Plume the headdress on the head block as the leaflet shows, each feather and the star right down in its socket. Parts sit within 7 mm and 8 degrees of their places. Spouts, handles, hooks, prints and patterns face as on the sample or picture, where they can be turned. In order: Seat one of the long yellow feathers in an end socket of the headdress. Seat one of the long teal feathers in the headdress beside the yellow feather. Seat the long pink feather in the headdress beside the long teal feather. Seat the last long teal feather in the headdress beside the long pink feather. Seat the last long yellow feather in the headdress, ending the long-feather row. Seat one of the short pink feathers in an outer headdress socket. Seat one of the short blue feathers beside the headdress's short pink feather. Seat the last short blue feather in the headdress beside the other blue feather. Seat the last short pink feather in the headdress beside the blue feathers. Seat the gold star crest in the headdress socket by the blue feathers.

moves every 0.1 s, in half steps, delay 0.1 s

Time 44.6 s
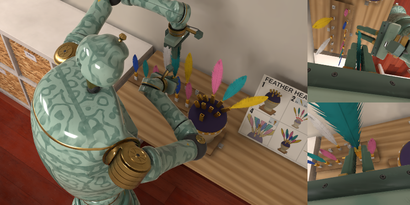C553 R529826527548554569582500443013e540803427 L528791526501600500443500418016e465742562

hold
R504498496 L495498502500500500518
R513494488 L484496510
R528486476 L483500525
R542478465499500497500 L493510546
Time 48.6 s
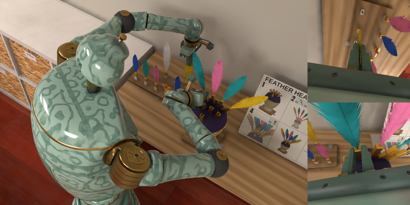C553 R559823504563551558577467445013e555795406 L546841562499600500443499418003e476775558

R496496498500500500510 L500492500
R496496498500500500509 L500478500
L498456499
R496496498 L496440496
R489490490 L490424488
R473480482501500503500 L483414476e484448514
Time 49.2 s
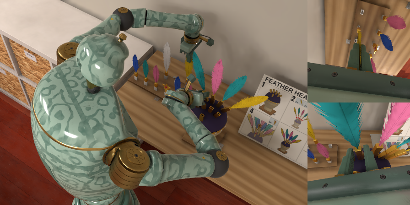C553 R558822504563551558577467445022e555795406 L546831562500600500443500418003e474769560

R446474487504500506500 L479408467
R423474502508500511506 L477404462
R411488534513500518500 L481402466
R411502561517500524500 L487402469
R414510573517500524500 L488404462
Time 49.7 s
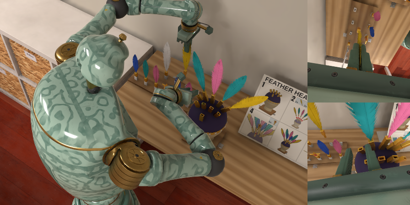C553 R541817506557553562580480444028e549801414 L541807554500600500443500418003e470754562

R419512567516500521500 L482414451
R434510552513500518500 L467440432
R453506535509500513500 L455468419
R478502518505500507500 L453490416
R493502505 L457500425
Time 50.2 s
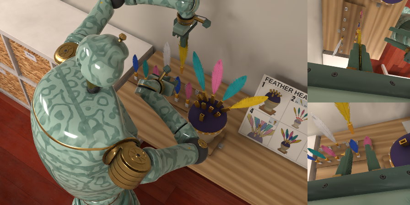C553 R525820520549555568582499442028e539805425 L534791538501600500443501418003e466744562

L468502439
L477502457
L487500478
L495500493
hold
